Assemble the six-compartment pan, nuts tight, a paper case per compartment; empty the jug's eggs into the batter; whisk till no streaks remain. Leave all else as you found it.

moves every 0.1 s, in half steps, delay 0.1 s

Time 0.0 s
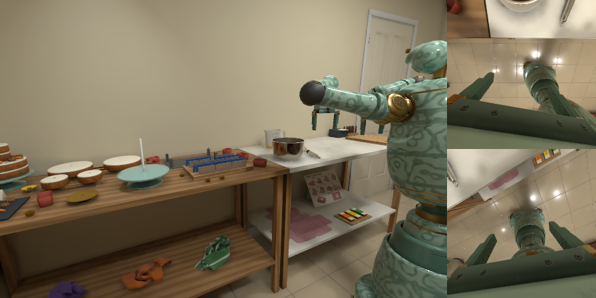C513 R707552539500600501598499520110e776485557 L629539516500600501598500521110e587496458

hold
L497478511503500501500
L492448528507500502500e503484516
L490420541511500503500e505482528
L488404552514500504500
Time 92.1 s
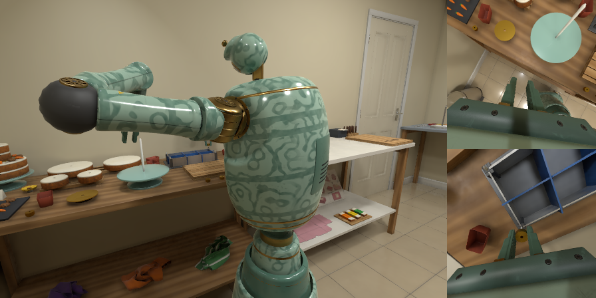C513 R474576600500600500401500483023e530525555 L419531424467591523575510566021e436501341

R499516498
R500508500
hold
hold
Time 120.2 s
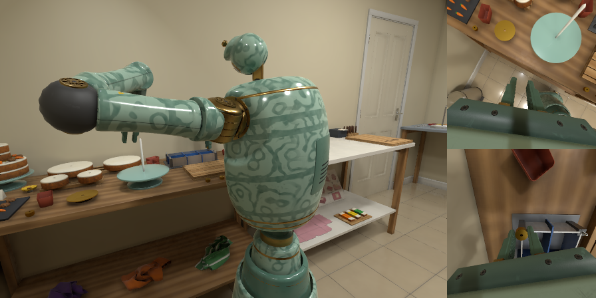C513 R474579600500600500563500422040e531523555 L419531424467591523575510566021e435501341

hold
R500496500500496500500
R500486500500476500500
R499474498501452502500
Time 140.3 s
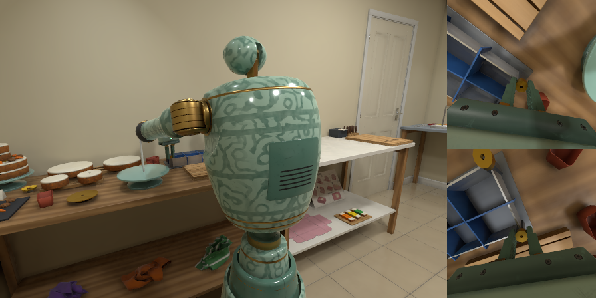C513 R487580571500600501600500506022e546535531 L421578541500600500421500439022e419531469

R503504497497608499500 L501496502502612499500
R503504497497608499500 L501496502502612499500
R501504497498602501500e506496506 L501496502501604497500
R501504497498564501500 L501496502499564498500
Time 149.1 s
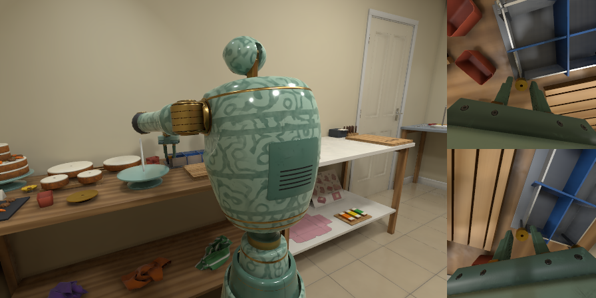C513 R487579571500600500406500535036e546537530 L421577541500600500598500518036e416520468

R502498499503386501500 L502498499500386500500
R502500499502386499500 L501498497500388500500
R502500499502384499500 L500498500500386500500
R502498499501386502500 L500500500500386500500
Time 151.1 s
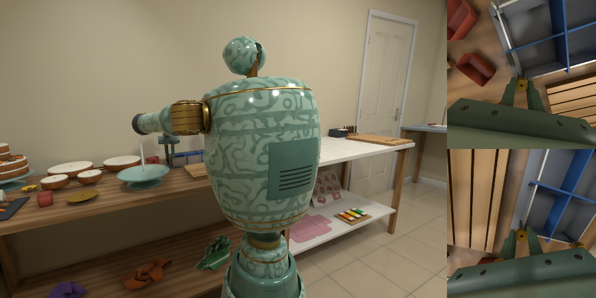C513 R487579571499600501434499575022e546536531 L421577541500600500595500469022e416522468

R502498499497616499500 L501498502499614498500
R502498499497614499500 L501498502502614499500
R502498499496614499500 L501498502502614499500
R502498499496614499500 L501498502502614499500
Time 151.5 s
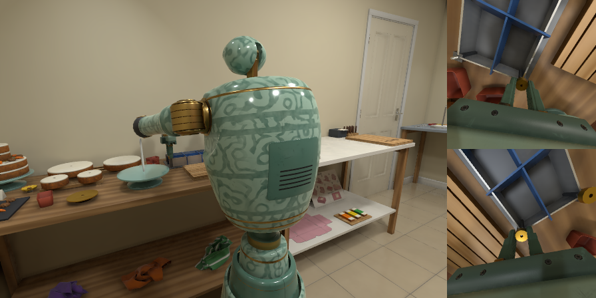C513 R487579571500600501515499599022e546535531 L421578541500600500538500408022e417526468

R502498499496614499500 L503496501501614497500
R504498499496614499500 L503496501499614498500
R504498499496614499500 L503496501500612500500
R504498499497616499500 L503496501502614499500
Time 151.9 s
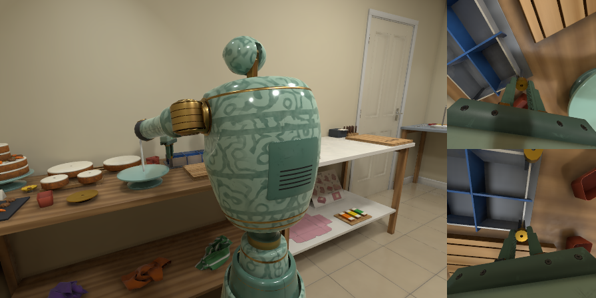C513 R487579571500600501585500553022e546534531 L421578541500600500455500411022e418529469

R504498499497616499500 L503496501502614499500
R504498499498614501500 L502496499502614499500
R503498497497614499500 L502496499499614498500
R503498497497614499500 L502496499499614498500
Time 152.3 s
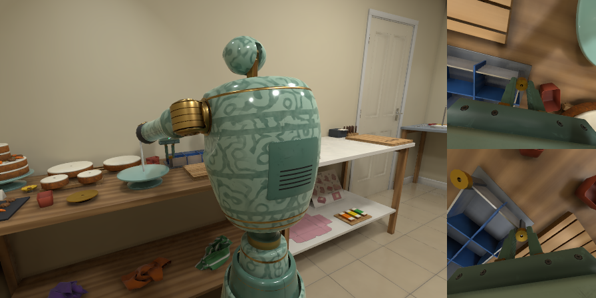C513 R487580571500600501595500469022e547534532 L421578541500600500403500477022e420532469

R501498497497606499500 L502496499502606499500
R501498497498566501500 L502496499502566499500
R502498499498524501500
hold
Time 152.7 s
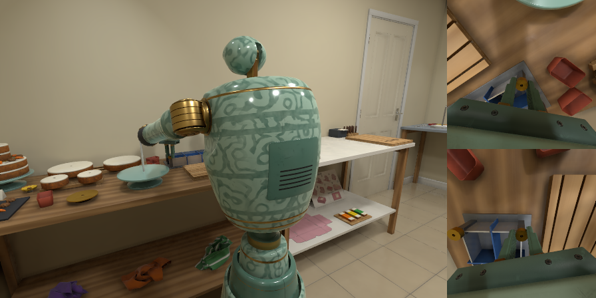C513 R487580571500600500559501419022e547534532 L421578541500600500407500537022e420534469

L500496500500500500500
hold
hold
R500498500500452500514 L500496500500452500514e493486498
R500498500500402500500 L500496500500404500500
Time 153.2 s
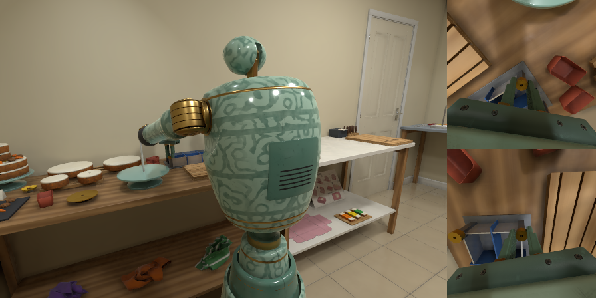C513 R487580571500600500563500422025e547534532 L421578541500600500406500533023e420533469

R499498498501386502500 L499498498500386500500
R499498498503388501500 L501500497500388500500
R499498498503384501500 L501498497500386500500
R499500498503384501500 L502498499500386500500
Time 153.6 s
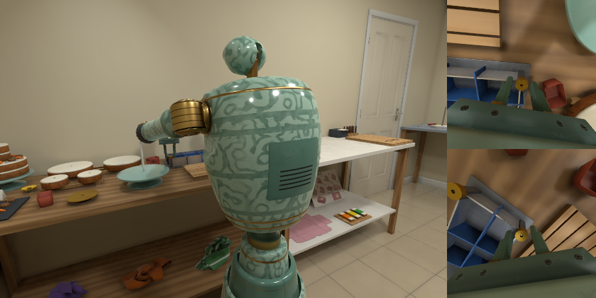C513 R487579571500600500600500496036e546534531 L421577541500600500413500451036e419530469

R501500497501384502500 L499500498500386500500
R501498497500386500500 L499498498500386500500
R499498498503388501500 L501498497500386500500
R499498498503386501500 L501500497501386502500
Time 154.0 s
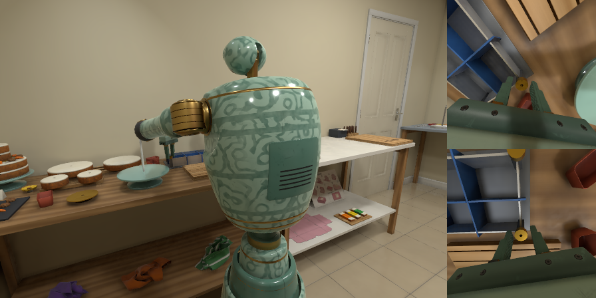C513 R487579571500600500568500574036e546535531 L421577541500600500481500402036e417528468

R501500497503384501500 L502498499500386500500
R499500498503386501500 L500498500500388500500
R499498498503386501500 L499498498498388501500
R501498497503386501500 L501498497500386500500
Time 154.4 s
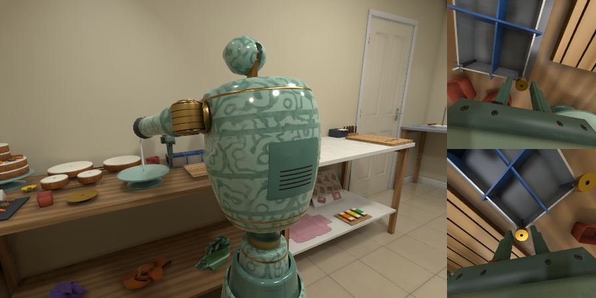C513 R487580571500600500487500599036e546536531 L421577541500600500562500422036e417525468

R501498497503386501500 L501500497500386500500e496478499
R502498499503386501500 L499498498500388500500
R502498499503386501500 L502498499500386500500
R501500497502386499500 L502498499500386500500
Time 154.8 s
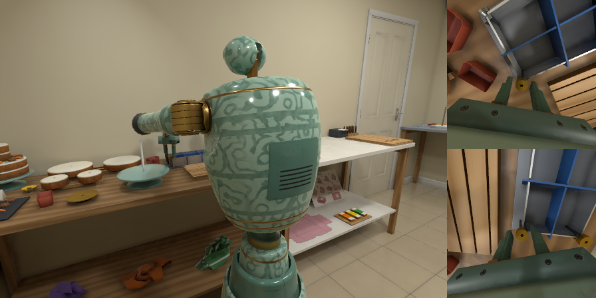C513 R487579571500600500416499554036e546537530 L421577541500600500600500496036e416520468

R501500497502386499500 L502498499500386500500
R502498499501384502500 L502498499500386500500
R503498501501386502500 L501500497500388500500
R503500501503386501500 L502498499500388500500
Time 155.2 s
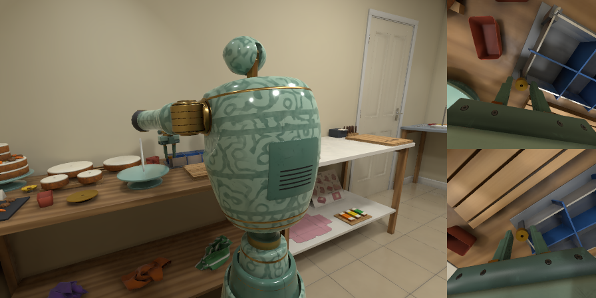C513 R487579571500600500405500470036e545537530 L421577541500600500567500574036e416517468

R502500499503386501500 L500498500500386500500
R502498499503388501500 L502498499500386500500
R500498500501386502500 L501498497500388500500e501476504
R500498500501402502464 L499498498498404501464
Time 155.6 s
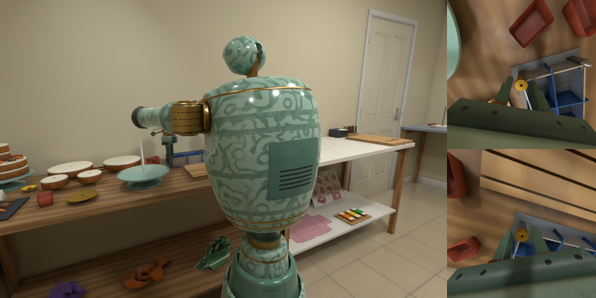C513 R488579571500600500461500408036e545537530 L422578541500600500487500599036e416513469

R499498498501482502500 L500498500500482500500
R501500497500568500500 L502500499500568500500
R501500497497608499500 L501498497500606500500
R501500497497614499500 L501498497502614499500
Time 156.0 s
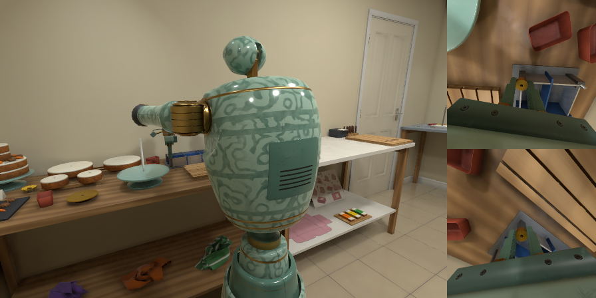C513 R487579571500600500456500410022e546537530 L421577541500600500493500600022e416514469

R499500498497614499500 L502498499502616499500
R500500500497614499500 L500498500499614498500
R502500499497616499500 L500498500499614498500
R502500499497616499500e504492505 L500498500500614500500
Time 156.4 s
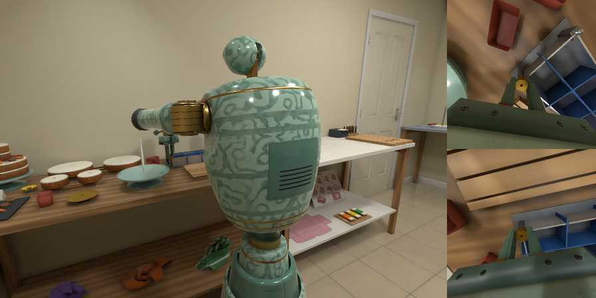C513 R487579571500600501401500486022e546537530 L421577541500600500579500562022e416519468

R500500500497616499500 L500498500502614499500
R502500499497614499500 L500498500501614497500
R502500499497614499500 L500498500499614498500
R502500499497614499500 L500498500500614500500e500508500
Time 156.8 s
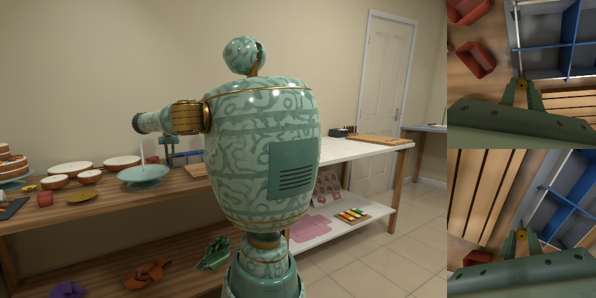C513 R487579571500600501419499559022e546536531 L421577541500600500600500490022e416523468

R502500499496614499500 L500498500500614500500
R502498499496614499500 L500498500500612500500
R502498499496614499500 L500498500501612497500
R502498499496616499500 L501498502499614498500
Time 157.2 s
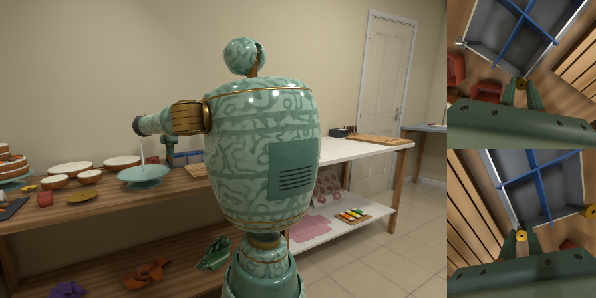C513 R486579571499600501493499600022e546536531 L421577541500600500557500418022e417525468

R502498499496614499500 L501498502500612500500
R504498499496614499500 L501498502502614499500
R504498499496616499500 L501496502502616499500
R504498499496614499500 L501496502500614500500
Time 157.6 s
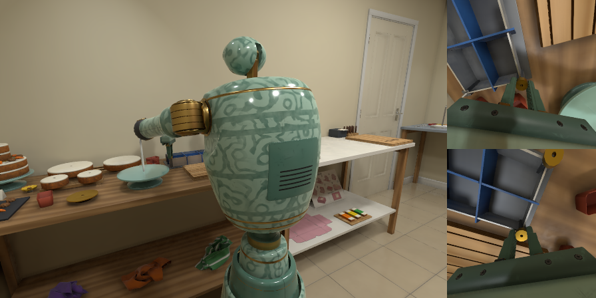C513 R487579571500600501572499569022e547535531 L421578541500600500474500403022e418529468

R504498499496612499500 L503496501502612499500
R504498499496614499500 L503496501502614499500
R503498497496614499500 L502496499502614499500
R503498497498616501500 L502496499502614499500
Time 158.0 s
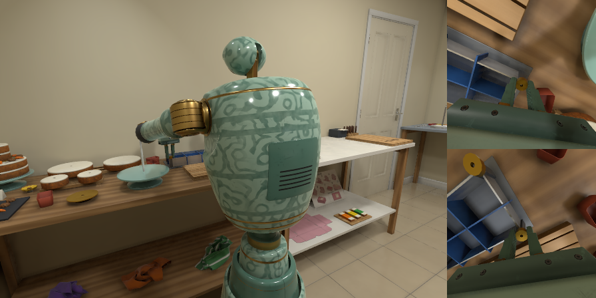C513 R487579571500600501600500490022e547534532 L421578541500600500410500457022e419532469

R503498497498614501500 L502496499500612500500
R503498497497608499500 L502496499499606498500
R501498497497566499500 L502496499499566498500
R502498499498522501500
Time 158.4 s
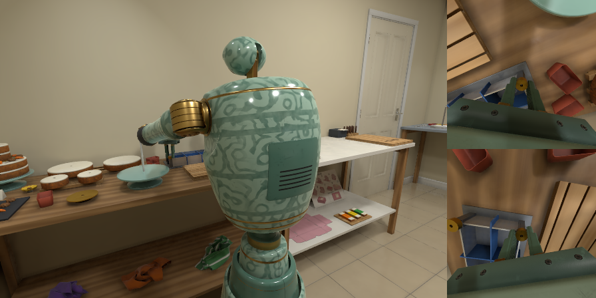C513 R487580571500600501562501422022e547534532 L421578541500600500406500533022e420534469

L502496499500504500500
hold
hold
R500498500500452500514 L502496499500452500514e496486499
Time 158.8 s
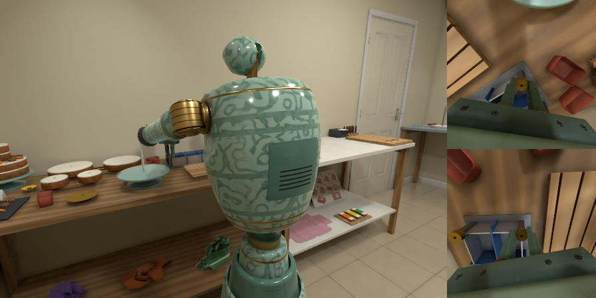C513 R487580571500600500559500419022e548534532 L421578541500600500407500538022e420534469

R500498500500404500500 L500496500500404500500
R499498498501386502500 L500496500500388500500
R499500498501386502500 L501500497500386500500
R499500498503386501500 L499500498500386500500
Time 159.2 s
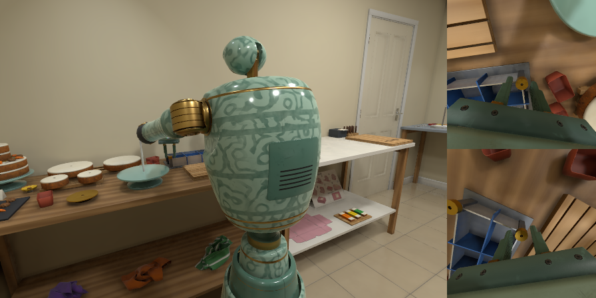C513 R487579571500600500597500475036e547534532 L421577541500600500404500471036e419531469

R499498498503386501500 L499498498500386500500
R500498500503384501500 L499498498500386500500
R499498498503384501500 L502498499500386500500
R501500497502386499500 L502500499500388500500
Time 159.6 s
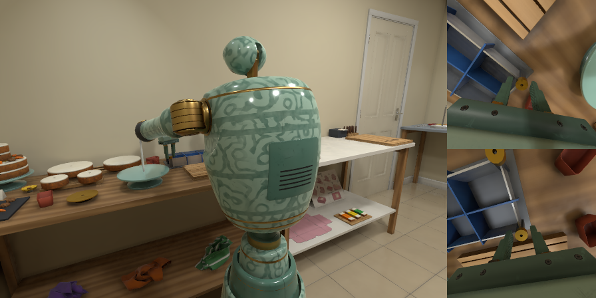C513 R487579571500600500582500558036e546535531 L421577541500600500460500408036e418528468

R501500497502386499500 L501500497500386500500
R499500498501386502500 L501498497500386500500
R499498498501386502500 L501498497498388501500
R501498497503386501500 L499498498498386501500
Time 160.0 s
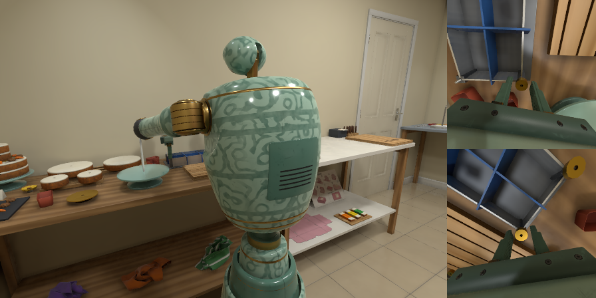C513 R487580571500600500509500600036e546535531 L421577541500600501544500410036e417526468

R501498497503386501500 L500498500500386500500e496478501
R501498497503386501500 L501498497500386500500
R501498497503386501500 L501498497500388500500
R501498497503386501500 L502500499500388500500
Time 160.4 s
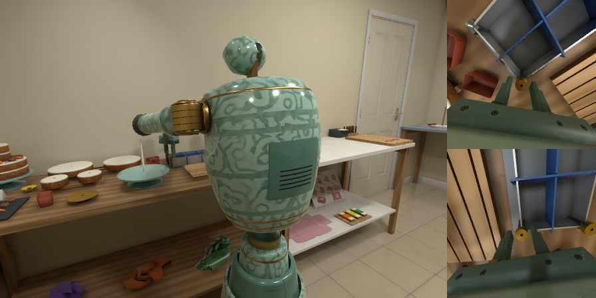C513 R487579571500600500429500571036e546536530 L421577541500600500597500475036e416522468

R502498499503386501500 L500498500500388500500
R502500499501386502500 L502498499500386500500
R502500499501386502500 L501498497498386501500
R502498499503386501500 L501498497498386501500
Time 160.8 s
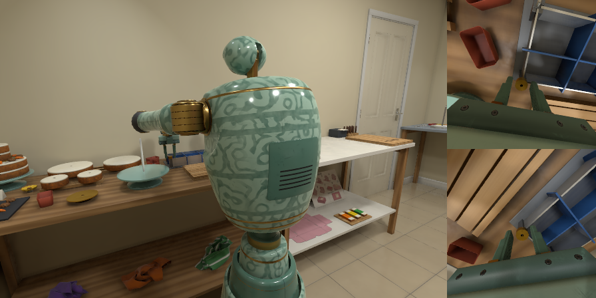C513 R487579571500600500400500492036e546537530 L421577541500600500582500558036e416518468

R502498499503386501500 L502498499500388500500
R502500499503386501500 L502498499501388502500
R500500500503388501500 L502500499501388502500e501476502
R501498502503386501500 L500498500500386500500
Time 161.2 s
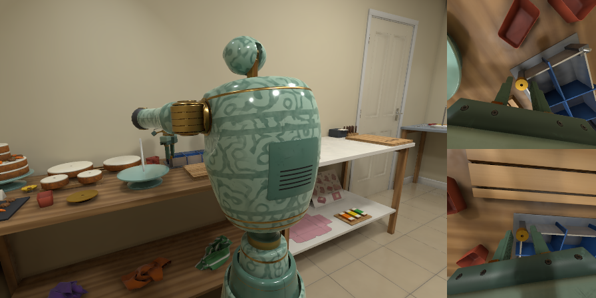C513 R487580571500600500442500419036e546537530 L422577541500600500509500600036e416514469

R500498500501400502464 L499498498500402500464
R499498498500482500500 L499498498500482500500
R502498499499566498500 L502498499500566500500
R501498497499604498500 L502498499500604500500
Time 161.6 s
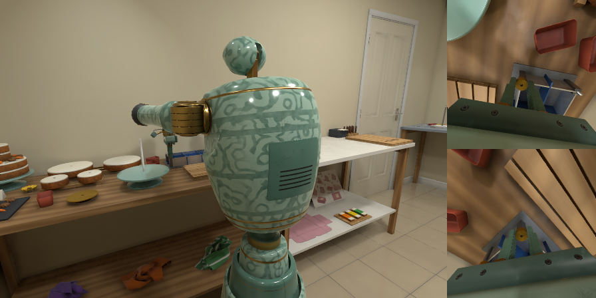C513 R487579571500600500475500403023e545537530 L421577541500600500473500596023e416514469

R501498497499612498500 L501498497502612499500
R501498497498614501500 L499498498501614497500
R501498497497614499500 L500498500499612498500
R501498497497614499500 L500498500500612500500
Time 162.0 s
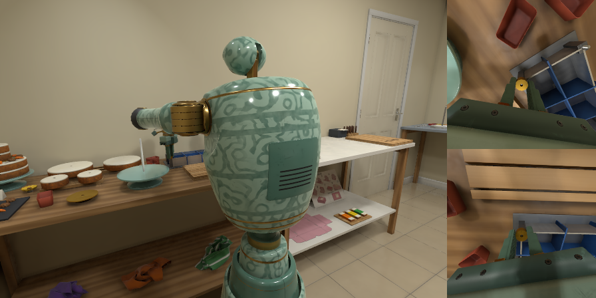C513 R487579571500600500411500454022e546537530 L421577541501600500554500584023e416518468

R500498500497612499500 L500498500502612499500
R500498500497612499500e501490504 L500498500502612499500e499510498
R502498499497614499500 L500498500500612500500
R502498499497614499500 L500498500500612500500
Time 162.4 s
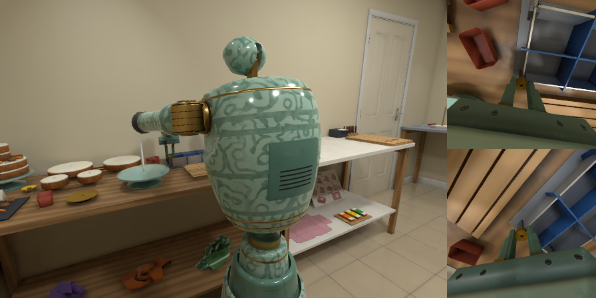C513 R487579571499600500407499537022e546536531 L421577541500600500599500515022e416521468

R502498499497612499500 L500498500502610499500
R502498499497612497500 L500498500502610499500
R502498499497612497500 L500498500500612500500
R502498499497612499500 L500498500500612500500
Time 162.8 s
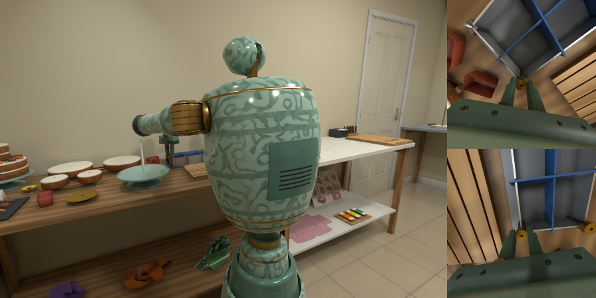C513 R487580571500600501467499594022e546536531 L421577541500600500577500436022e417525468

R502498499497614499500 L500498500500612500500
R502498499496614499500 L500496500500614500500
R502498499496614499500 L500496500500614500500
R502498499497616499500 L502496499499614498500
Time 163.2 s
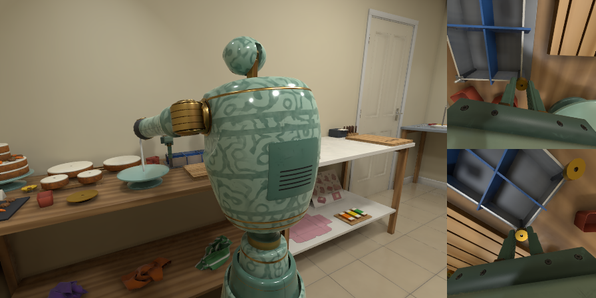C513 R487580571500600500548500588025e546535531 L421578541500600500504500400022e417528468

R502498499497616499500 L503496501499616498500
R502498499498614501500 L503496501500616500500e504506501
R502498499498616501500 L502498499502616499500
R502498499498616501500 L502498499502614499500
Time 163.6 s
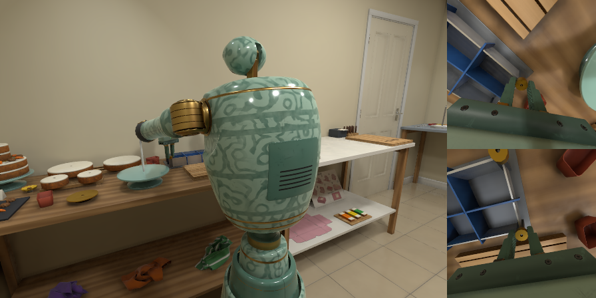C513 R487579571500600501598500521025e546534531 L421577541500600500427500432024e418530468

R503498501498608501500 L502498499500606500500
R502498499498566501500 L502498499500566500500
R502498499498524501500 L502498499500524500500
R502498499500506500500
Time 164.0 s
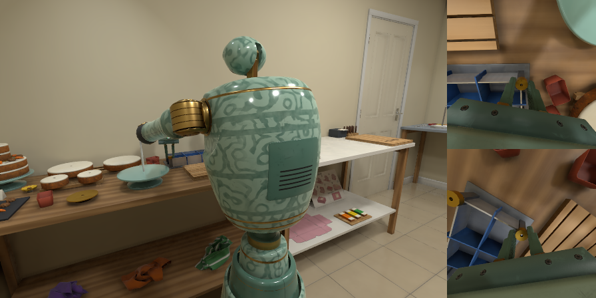C513 R487579571500600500592500461024e547534532 L421577541500600500401500485024e419532469

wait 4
L502500499
L504500499
hold
hold
R502498499500532500500 L504500499500530500500
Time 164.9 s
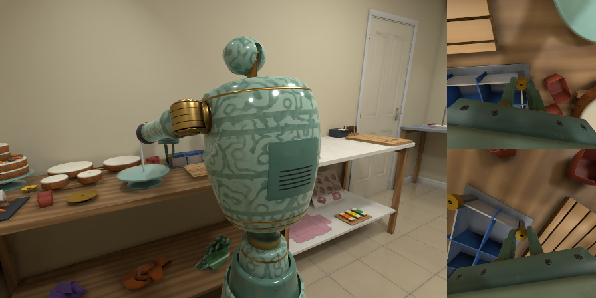C513 R487579571500600500592500460024e547534532 L421577541500600500401500485024e419532469

R502498499500556500500 L504500499500554500500
R502498499500542500500 L502500499500542500500
hold
hold
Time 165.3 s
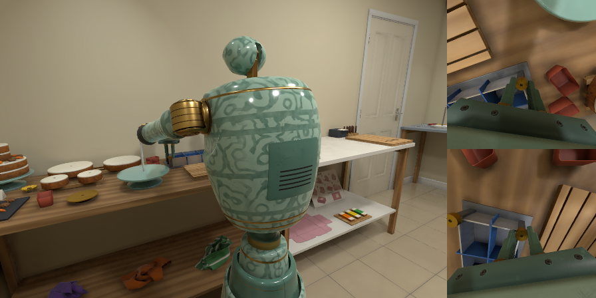C513 R487579571500600500578500437024e547534532 L421577541500600500401500512023e420533469

hold
R501498497500530500500
R501498497498554501500
R502498499498540501500
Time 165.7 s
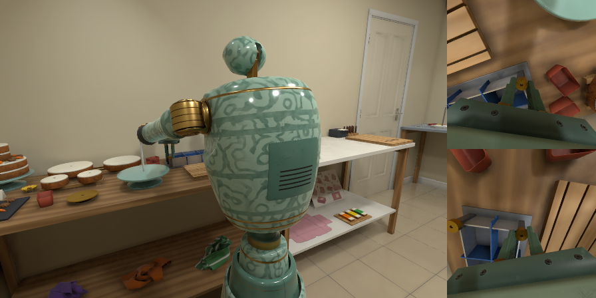C513 R487579571500600500564500423023e547534532 L421577541500600500401500512022e420533469

hold
hold
R502498499502502499518 L504500499500500500517
hold
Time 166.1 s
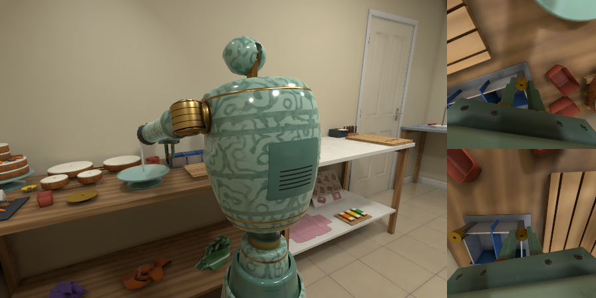C513 R487579571500600500559500419034e547534532 L421577541499600500401499512022e420533469

R501498497500500500500
hold
hold
R500500500
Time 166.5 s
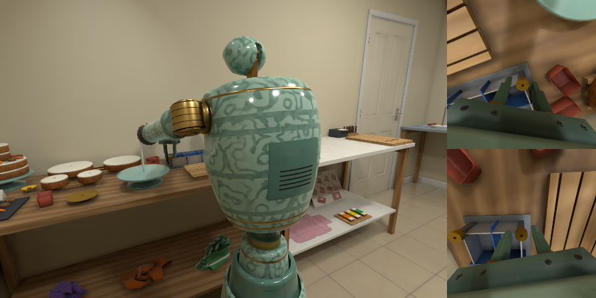C513 R487579571500600500559500419040e548534532 L422578541499600500401499512039e420533469

R500498500500496500500 L499496498502496499500
R499486498500478500500 L499486498502476499500
R499472498500454500500 L500474500500454500500
R501460497503430501500 L500460500500430500500
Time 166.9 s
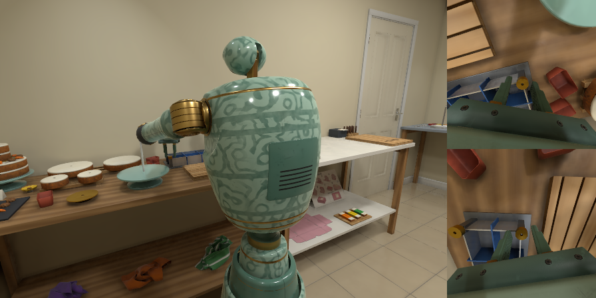C513 R487577571500600500572500431040e547533532 L421575541500600501400500495039e419531469

R502452499503412501500 L501450497500412500500
R508446497502406499500 L506448494500410500500
R516444492502408499500 L518452485500422500503
R548446486509430501500e564496529 L549474465500478500500
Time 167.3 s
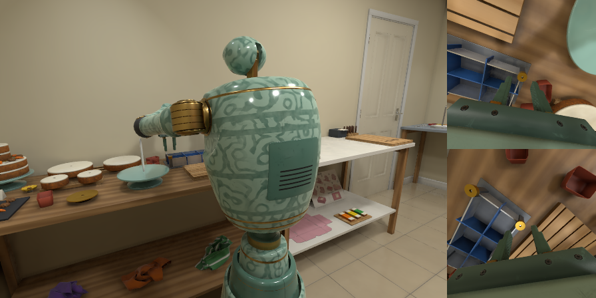C513 R489565571500600501600500493040e549529534 L423564540500600501423500436042e416523468

R581448477515456501500e616488546 L579498445497538499500
R601454469517468501500e636478541 L596510434497566499500
R604458465515474499500e626478526 L598514434500572500500
R602456464515476499500e620474513 L598514432499574498500
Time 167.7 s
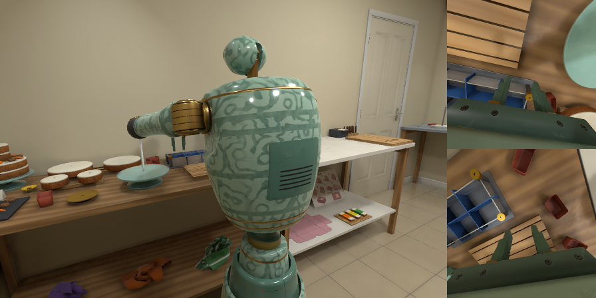C513 R508555565497599514598500522040e575526542 L442565527499600501405499470042e412526462

R602456464515476499500e620464505 L597516430497574499500
R604456465515476499500 L599514431497574499500
R603458466515474501500 L600514433499574498500
R601456467515474501500 L598514432499576498500
